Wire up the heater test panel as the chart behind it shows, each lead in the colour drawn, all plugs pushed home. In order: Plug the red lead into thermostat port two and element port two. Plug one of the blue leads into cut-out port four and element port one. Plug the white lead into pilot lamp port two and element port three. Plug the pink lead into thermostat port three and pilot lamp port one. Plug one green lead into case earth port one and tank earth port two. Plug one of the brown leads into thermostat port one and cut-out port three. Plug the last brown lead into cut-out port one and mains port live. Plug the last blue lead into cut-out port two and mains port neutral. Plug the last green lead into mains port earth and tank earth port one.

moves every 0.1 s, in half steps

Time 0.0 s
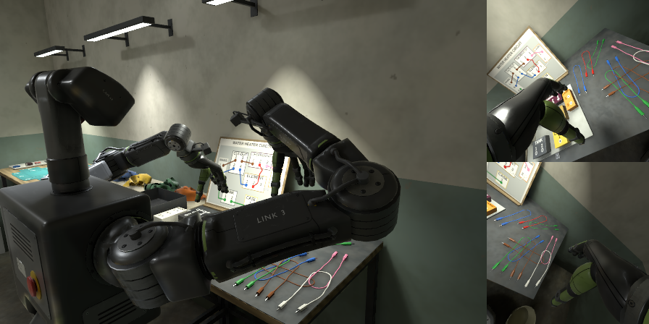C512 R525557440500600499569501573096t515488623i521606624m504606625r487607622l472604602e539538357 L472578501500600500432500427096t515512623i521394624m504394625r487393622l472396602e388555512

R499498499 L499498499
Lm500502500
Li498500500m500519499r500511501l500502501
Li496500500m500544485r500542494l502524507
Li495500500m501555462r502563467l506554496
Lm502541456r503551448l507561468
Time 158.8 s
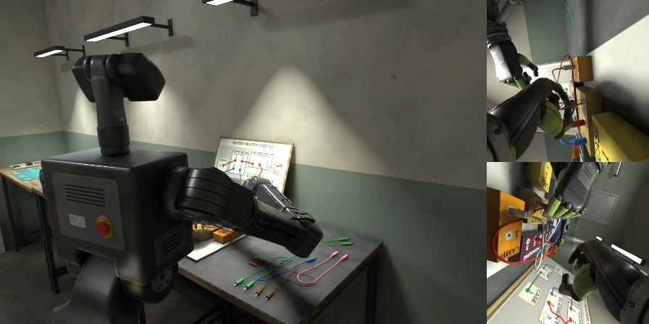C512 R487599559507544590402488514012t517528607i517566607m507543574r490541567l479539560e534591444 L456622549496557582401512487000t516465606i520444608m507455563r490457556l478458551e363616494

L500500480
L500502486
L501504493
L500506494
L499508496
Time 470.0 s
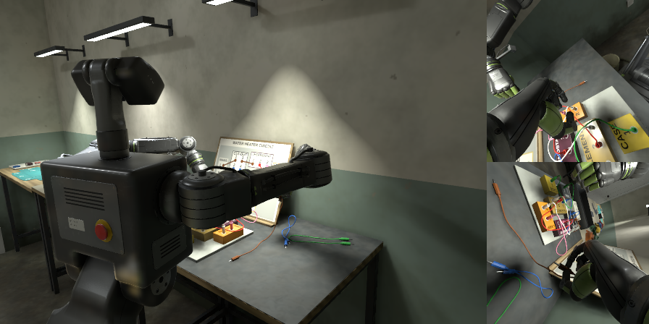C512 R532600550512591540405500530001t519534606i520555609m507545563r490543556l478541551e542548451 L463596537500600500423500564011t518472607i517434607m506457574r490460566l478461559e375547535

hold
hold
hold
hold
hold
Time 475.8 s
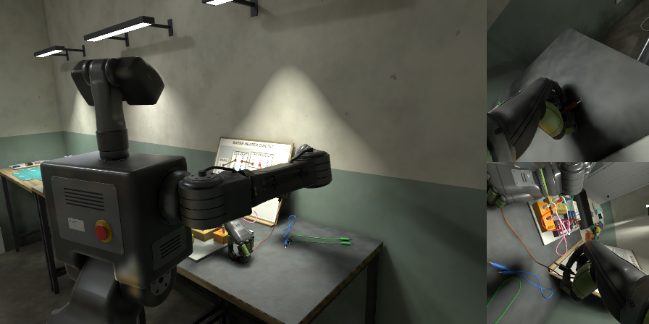C512 R531600550512591540405500530001t518535606i519555609m507545563r490543556l478541551e542549451 L492641507500600500433500574011t517472606i518435607m506457574r490460566l478461559e407570528

Lt500495500
L497496500i500505500
Li500505500
Lt500499500i501505500
Lt500498500i501505500
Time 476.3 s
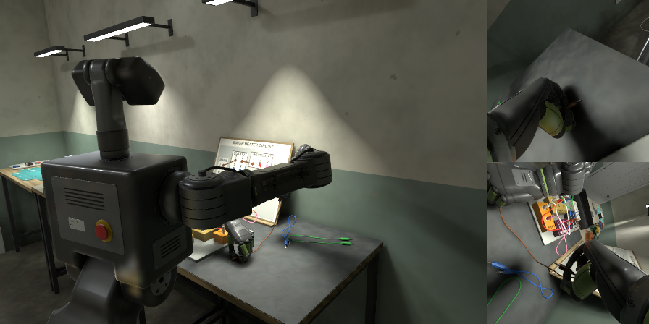C512 R531600550512591540405500530001t518535606i519555609m507545563r490543556l478541551e542548451 L492641507500600500433500574002t518467606i518442608m506457574r490460566l478461559e407570529

Lt500497500i501505500
Lt500500499i500501499
Lt500498498i500503497m500500498r500500499l501499499
Lt501496497i501505496m500500497r500500497l501500497
Lt501495497m500500497l501499497
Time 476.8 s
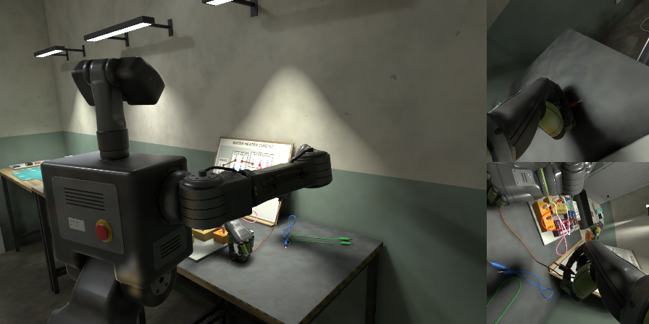C512 R532600550512591540405500530001t518535606i519555609m507545563r490543556l478541551e542548451 L492641507500600500433500574001t518466605i519444607m507456572r490460564l479461557e406570529

L497500497t501494498i501506498m500500497r500500497
L497504497m500500497r500500497l501500498
Lm500500497l500500498
L497502500m500500497r500500497l500500498
hold
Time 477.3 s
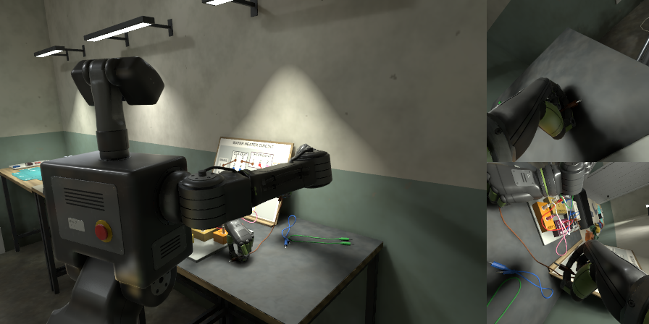C512 R531600550512591541405500530001t518535606i519555609m507545563r490543556l478541551e542548451 L491641507500600500433501574000t518465606i519444607m507456568r490460560l479460554e406570529

Lm500500497r500499497l500499498
hold
Lm500500497r500499498l500499498
hold
hold
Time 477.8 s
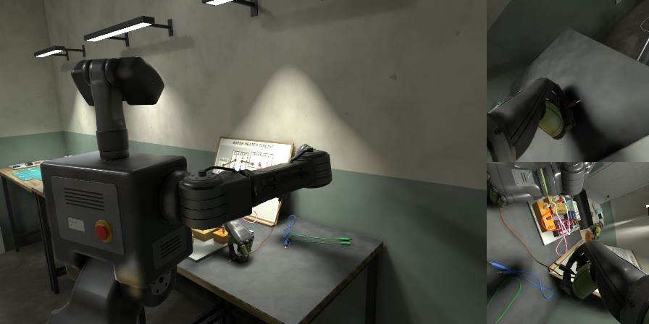C512 R531600550512591540405500530001t518535606i519555609m507545563r490543556l478541551e542549451 L492641507500600499433501574000t518465606i519444607m507456564r490459557l478459552e406570528

Lm500499499r500499499l500499499
hold
hold
L497482500t500493497i501506497r499499499
L497458503501500499500t501492496i502508496
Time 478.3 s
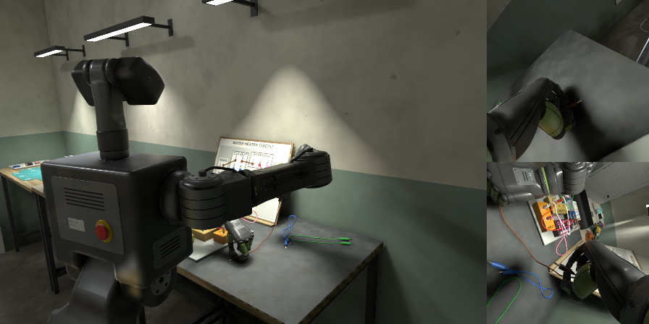C512 R532600550512591540405500530001t518535606i519555609m507545563r490543556l478541551e542549451 L491638507500600500433500574001t518465606i519444608m507455563r490458556l478458551e406570529

L500428508504500493500
R497494497501502499500 L500410514508500489500t501491496i501509495r500499500e479448516
R496486499501508499500 L500398523513500484500e472436517
R493476499504514499500 L500396525513500481500e466442514
R490466499507524499500 L500394525513498481500e470450510
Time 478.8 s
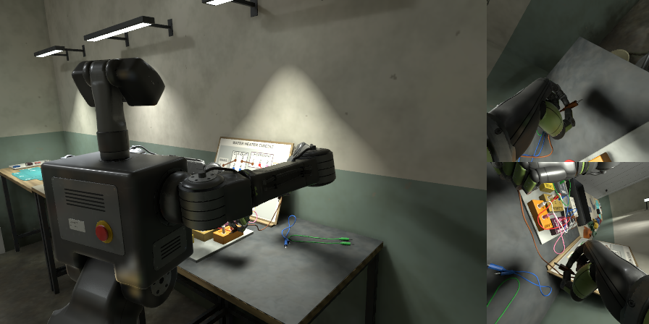C512 R531597550516590541407500537001t518535606i519555609m507545563r490543556l478541551e543547449 L493613513514599510433502574000t518465606i519444608m507455563r490457556l478458551e399556533

R492452500511532497500 L503392528514498480500
R492450500511536497500 L502396530514500480500
R490448502511536497500e498438479 L502394530514500480500e475454503
R490448502510536496500 L503392528514500480500e479448499
R489448500508538494500 L502394527514498480500
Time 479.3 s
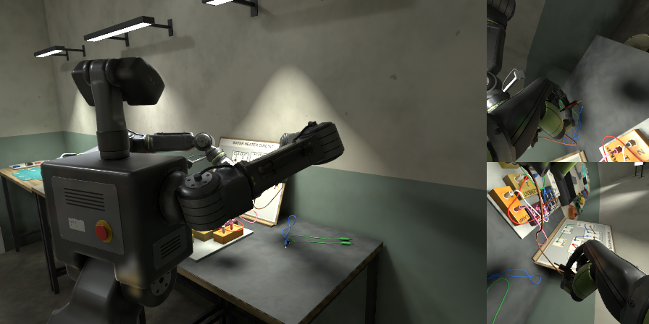C512 R530583550534584542425497566001t518535606i519555609m507545563r490543556l478541551e545530442 L494583522532592523433504574000t518465606i519444608m507455563r490457556l478458551e391542534

R489448500510538493500e467416499 L502394527514498480500
R489448500510538493500e463426503 L500394531514498480500
R490450502508538494500e466446506 L500396537515498481500
R490450502508538494500e475468509 L499402544515498481500
R493448501508538491500e483486511 L495414559515498479500
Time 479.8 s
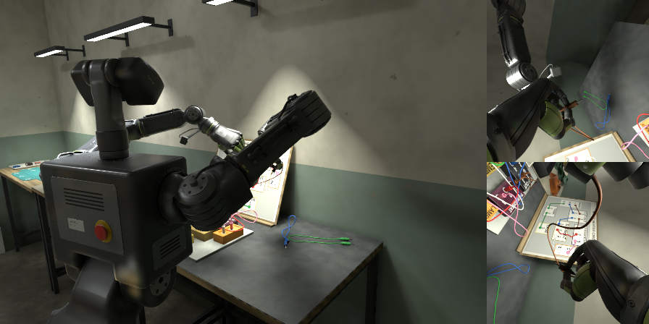C512 R529570550553578534452495587001t518535606i519555609m507545563r490543556l478541551e536513442 L495555533547580536433506574000t518465606i519444608m507455563r490457556l478458551e386532533

R493446501510538490500e480486517 L491428575515498479500
R489450503507538490500 L485450589514498480500
R487452504507536490500 L483468601514498480500
R484466504506530491500 L487484605513498481500
R484478504501524493500t500510494 L498490605514498483500
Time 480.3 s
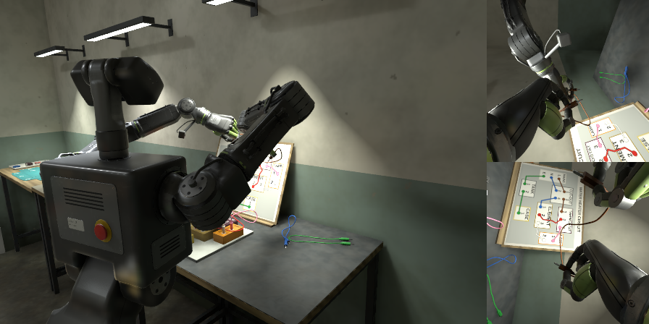C512 R526558551568571520481491598001t518535606i519555609m507545563r490543556l478541551e528507447 L492545561560565547433509573000t518465606i519444608m507455563r490457556l478458551e382537534

R489486503500520494500 L518496602515498481500e537528502
R489486503503518494500 L533502597517498480500e552526498
R486490503503518494500 L543508587517498480500e568528494
R482492504501518493500e469506534 L547510577515496481500e580524487
R480492506500518494500e476518536 L539508558513496484500e572514484
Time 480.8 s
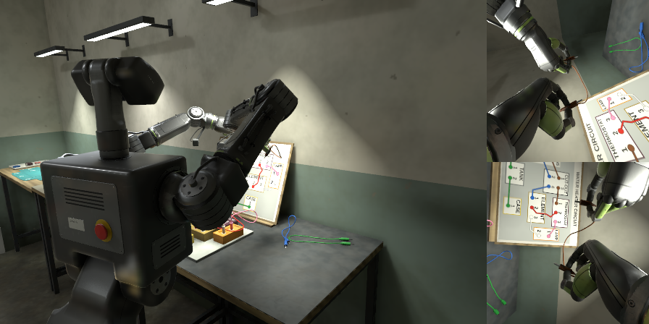C512 R522555553574567508498490600001t517535606i519555609m507545563r490543556l478541551e519505454 L502546586568547555433511573000t517465606i519444608m507455563r490457556l478458551e398544533

R479494507500520494500e475524540 L527506535510498490500e556504485
R470494510500526492500e461530551 L513502515
R463496514501530490500e445534558
R466500512501524490500e450534551
R476498507501516493500e464526534
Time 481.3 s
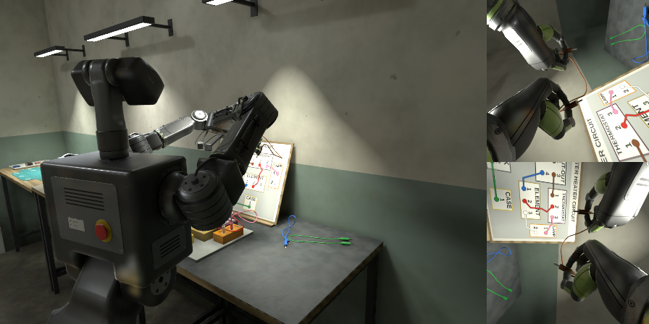C512 R514555556578561491519489597001t517535606i519555609m507545563r490543556l478541551e508513467 L504547590570544557433511573000t517465606i519444608m507455563r490457556l478458551e405545531

R490498502500510497500e480518520
Re493508507
hold
hold
hold
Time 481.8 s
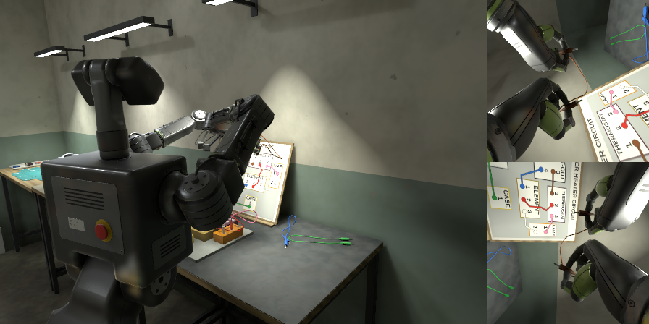C512 R514555556579561489522489597001t517535606i519555609m507545563r490543556l478541551e506514469 L504547590569544557433511573000t517465606i519444608m507455563r490457556l478458551e405545531

hold
R501496496
L500496494
R503498497
hold
hold
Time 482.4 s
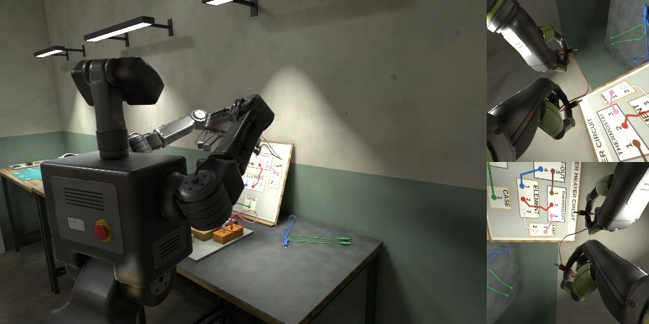C512 R514555556579561489522489597001t517535606i519555609m507545563r490543556l478541551e506514469 L504547590569544557433511573000t517465606i519444608m507455563r490457556l478458551e405545531

hold
B502504504
B506514515
B512527530
B516540543
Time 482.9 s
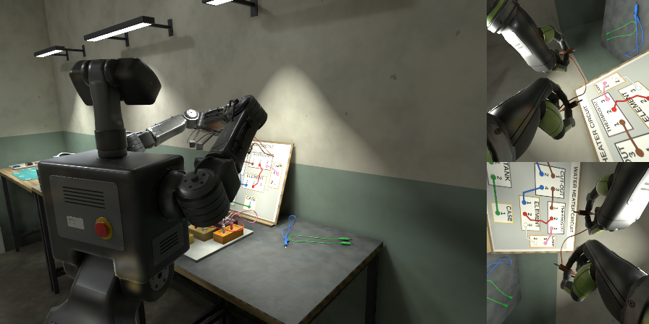C512 R502555567579561494516488598001t517535606i519555609m507545563r490543556l478541551e500514477 L490546600565544562428510569000t517465606i519444608m507455563r490457556l478458551e396545535

B519548551
B520551553
B519547550
L508492483 B516539542
B511526529
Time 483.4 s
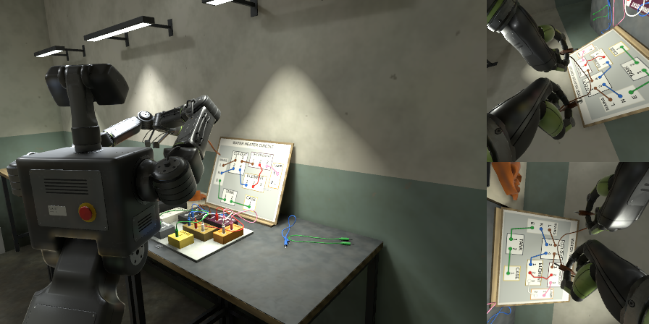C512 R452555600579560508498489599001t517535606i519555609m507545563r490543556l478541551e470514510 L434547630554544572417511555000t517465606i519444608m507455563r490457556l478458551e356545548

B505512513
L513496487500500500500
hold
L500498497
hold
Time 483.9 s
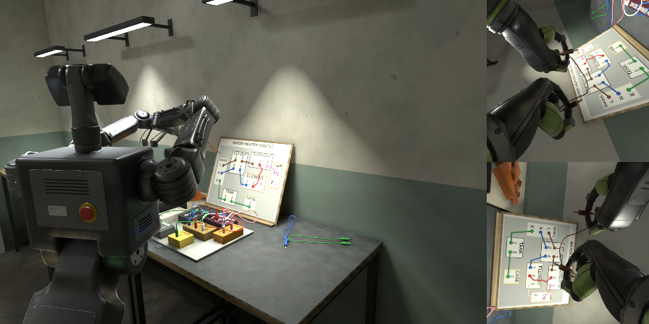C512 R453554599578561509497488599001t517535606i519555609m507545563r490543556l478541551e466514513 L435546629553544573417511554000t517465606i519444608m507455563r490457556l478458551e351545549

hold
hold
hold
hold
hold
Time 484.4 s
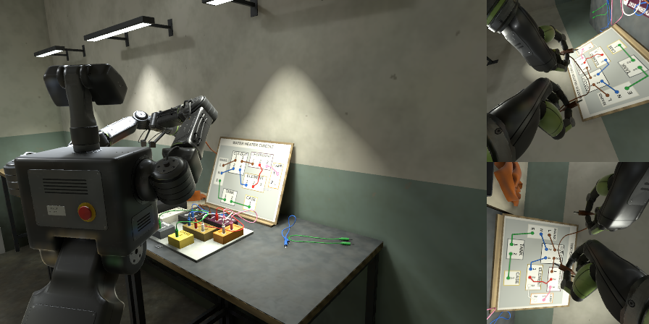C512 R451555600579561509497489599001t517535606i519555609m507545563r490543556l478541551e465514514 L433547631553544573417511554000t517465606i519444608m507455563r490457556l478458551e351545549

hold
hold
hold
hold
R499518496 L499514493
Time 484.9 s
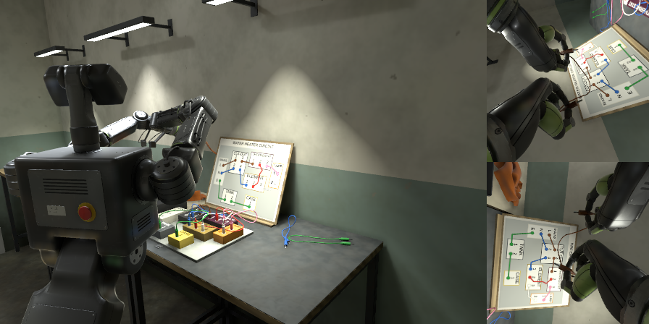C512 R451555600579561509497489599001t517535606i519555609m507545563r490543556l478541551e465514514 L433547631553543573417511554000t517465606i519444608m507455563r490457556l478458551e351545549

R499542493 L498536490
R496570490 L496562490
R496590490e509552523 L493580490
R493600490e507562524 L493590487
R494600489e502562521 L493592487
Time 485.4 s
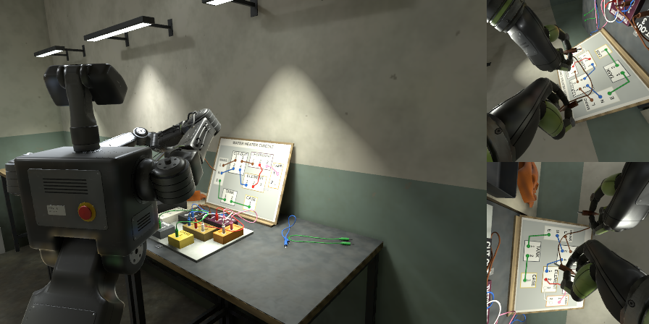C512 R449578599579561509497489599001t517535606i519555609m507545563r490543556l478541551e467524518 L431567629553544573416511554000t517465606i519444608m507455563r490457556l478458551e344557549

R493602487e503572520 L493592485
R493600487e500578520 L494590486
R494600489e500578514 L494584489
R496600490e499582510 L494576489
R497594492e490570507 L496556490
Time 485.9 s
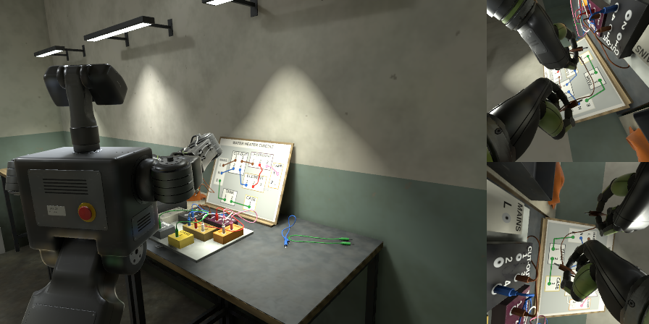C512 R447607596578561509497489599001t517535606i519555609m507545563r490543556l478541551e467545523 L429591626553543573416511554000t517465606i519444608m507455563r490457556l478458551e340572546

R499580493e492564503 L499536493e504516496
R500558494e497558500 L500514494t502492497i502510494e507506499
R500542494
R503520497
hold
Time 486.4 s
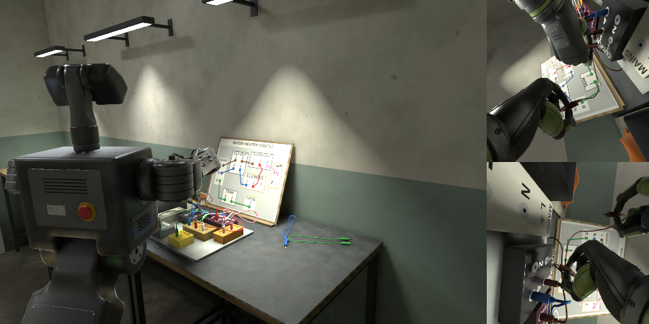C512 R447619596578561510497489599001t517535606i519555609m507545563r490543556l478541551e466557523 L429595626553543573416511554000t518465606i519444608m507455563r490457556l478458551e340574545

Rt501511495i502489493
hold
hold
hold
hold
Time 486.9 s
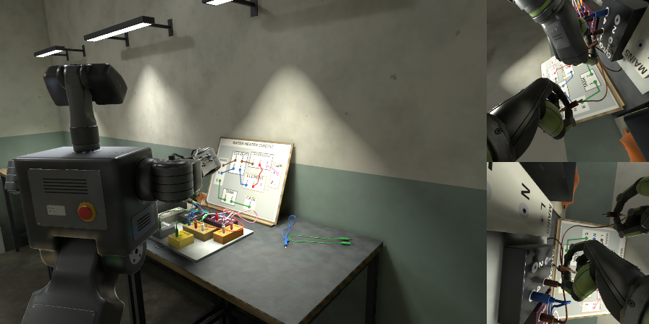C512 R447619596578561510497489599000t517534607i524554609m507545563r490543556l478541551e466557523 L429595626553544573416511554000t518465606i519444608m507455563r490457556l478458551e340574545

L501496499
hold
hold
hold
hold
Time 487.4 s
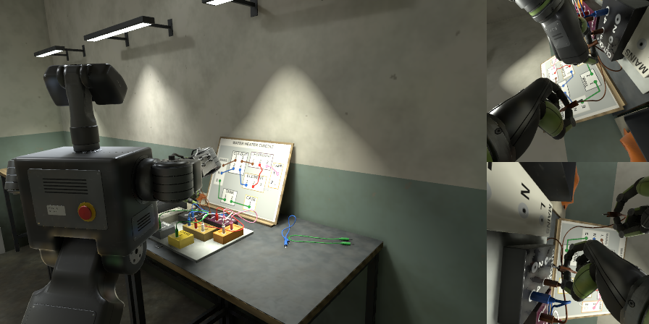C512 R447619596578561510497489599000t517534607i524554609m507545563r490543556l478541551e466557523 L429594626553543573417511554000t518465606i519444608m507455563r490457556l478458551e340574545

hold
hold
hold
R499500499500500497500
R497502500500500494500e487522502
R497502503501500493500e490528499
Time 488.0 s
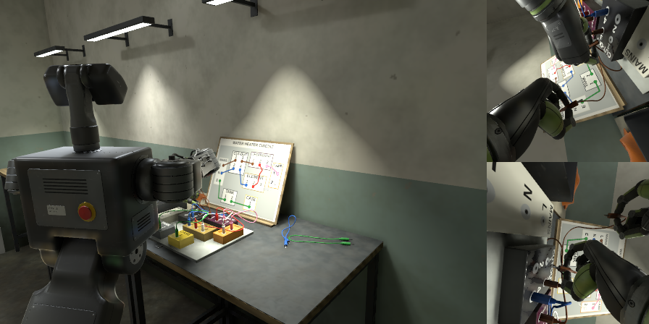C512 R446619596580560510497489599000t517534607i524554609m507545563r490543556l478541551e465559523 L429595626553544573416511554000t518465606i519444608m507455563r490457556l478458551e340574545

R497502503501500493500e486522500
R497502503500500492500e484520499
R499504501500500492500
R499502501501500493500
R497502500500502494500e486520497
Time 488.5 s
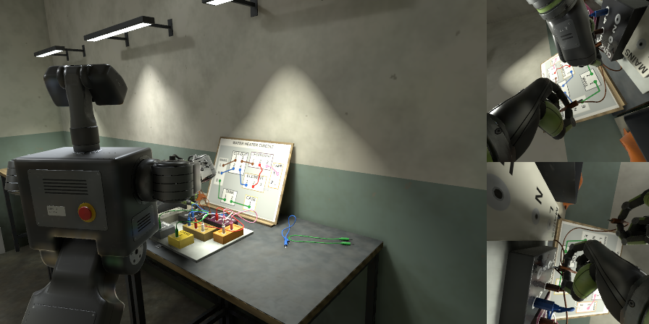C512 R446620597584554510496489599000t517534607i524554609m507545563r490543556l478541551e461563523 L429595626553544573416511554000t518465606i519444608m507455563r490457556l478458551e340574545

hold
hold
R501496499
hold
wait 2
R501502499
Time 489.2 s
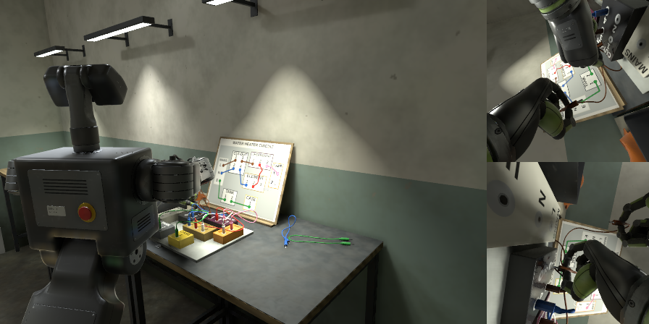C512 R445621598584553509497489599000t517534607i524554609m507545563r490543556l478541551e460565523 L429594626553544573416511554000t518465606i519444608m507455563r490457556l478458551e340574545

R501508499e499518496
R501508499e500522494
R503506497e499518496
R503504497e497514497
R501502499e499514496
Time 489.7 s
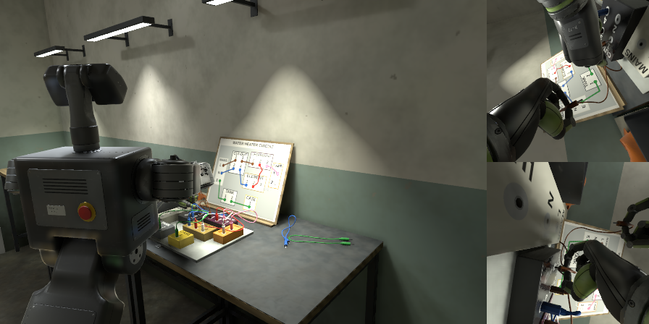C512 R445623598584553509497489599000t516534607i524554608m507545563r490543556l478541551e460569522 L429594626553544573416511554000t518465606i519444608m507455563r490457556l478458551e340574545

R497498497e497514497
R496496496e497512497
R493496493e497510497
R491496492e497510497
R489496492e494510497
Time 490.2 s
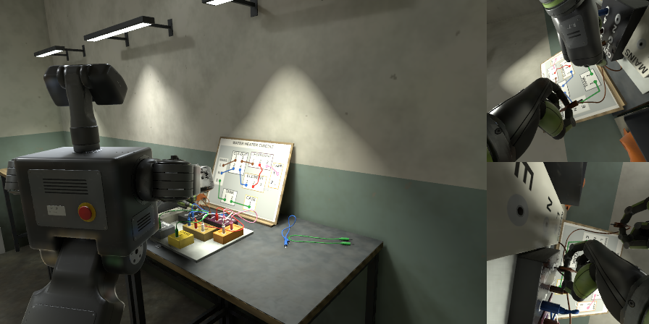C512 R444622597584553509497489599000t515535607i524554608m507545563r490543556l478541551e460572521 L429595626553544573416511554000t518465606i519444608m507455563r490457556l478458551e340574545

R487496490e494510497
R484498490500498500500e491512497
R484500490e491514497
R491498494e491514497
R497502497e493514496
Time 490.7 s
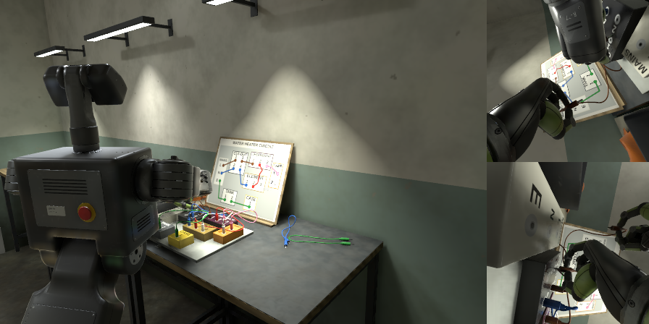C512 R441622596584553509496489599000t514535607i524553608m507545563r490543556l478541551e459575520 L429595626553544573416511554000t518465606i519444608m507455563r490457556l478458551e340574545

R501504496e496514496
R501506496e496518496
R501506496e496516496
R501504499t506511494i497491494e494512497
hold
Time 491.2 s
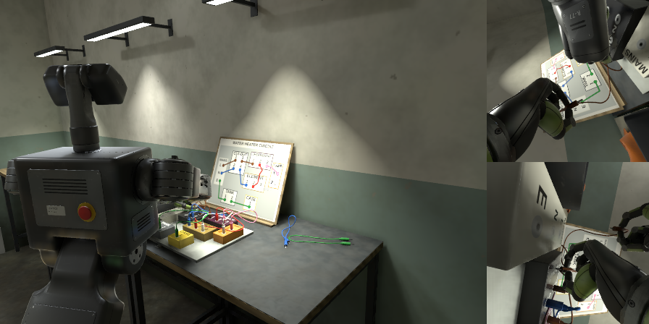C512 R441623596584553509496489599000t514535606i523554608m507545563r490543556l478541551e459578519 L429595626553543573416511554000t518465606i519444608m507455563r490457556l478458551e340574545

hold
hold
hold
hold
Rt505510495i499489493
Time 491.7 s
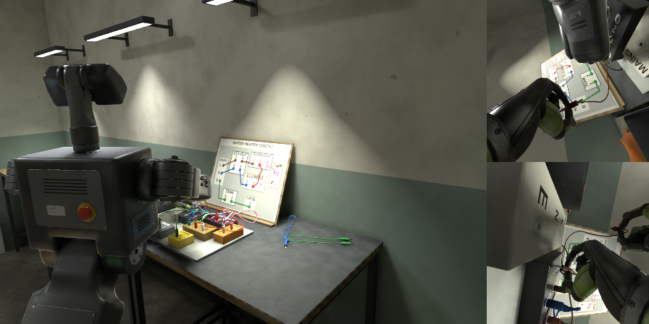C512 R440623596584553509496489599000t515535606i522555609m507545563r490543556l478541551e459578519 L429594626553543573416511554000t518465606i519444608m507455563r490457556l478458551e341574545

hold
hold
hold
R503492497501500499500
R506484497e504504499
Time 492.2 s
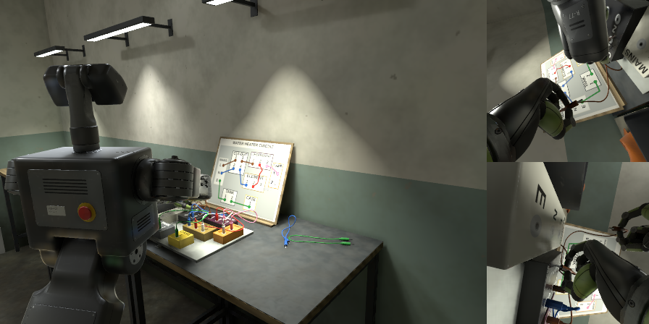C512 R441622596585552510496488599000t516535606i523554609m507545563r490543556l478541551e459578519 L429595626553544573417511554000t518465606i519444608m507455563r490457556l478458551e341574545

R513486498504502499500e507510496
R517494497507502496500e508512494
R520496497507500496500
R518498498508500497500 L501496496
R517502500508502497500
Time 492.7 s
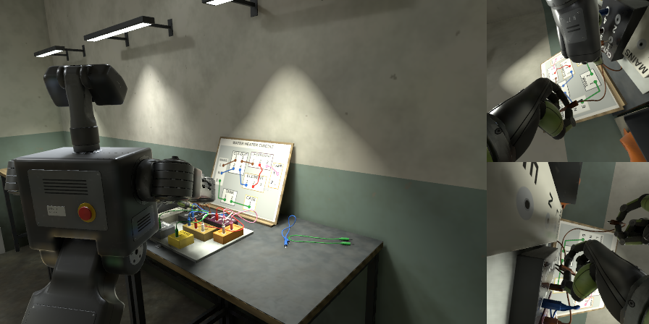C512 R445622596586550512497482598000t517535606i523554609m507545563r490543556l478541551e462580518 L429594626553544573416511554000t518465606i519444608m507455563r490457556l478458551e340574545

R513506498
R507502499501500499500
R503500497t502510495
Lt500491496
hold
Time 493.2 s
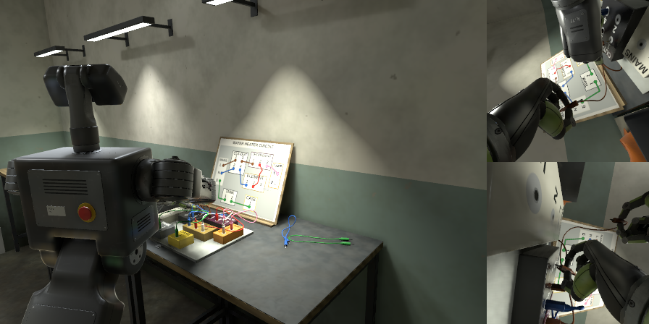C512 R446622596586549512497481598000t516535606i523554609m507545563r490543556l478541551e462581518 L429594626553543573416511554000t518465606i519444608m507455563r490457556l478458551e340574545

hold
hold
R500496494
R499494493
hold
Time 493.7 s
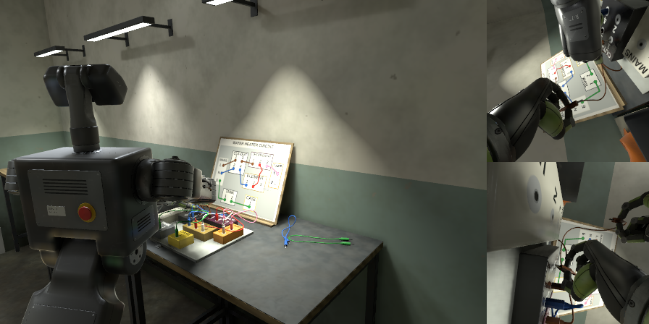C512 R446622596586549512497481598000t516535606i523554609m507545563r490543556l478541551e463581518 L429594626553544573416511554000t517465606i519444608m507455563r490457556l478458551e340574545

R500498497
R500502497
R497504497
R497504497
R497504497
